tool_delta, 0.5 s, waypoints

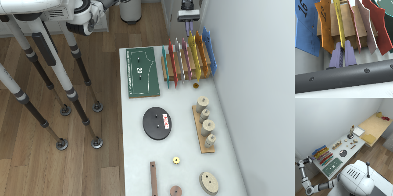R 231 878 939, 8 53 -84, -100 0 -10, 7. Base. Camera 1010, 1 85 52, 100 -1 0

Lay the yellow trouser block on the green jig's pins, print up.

R515500488500500500493 B501500500
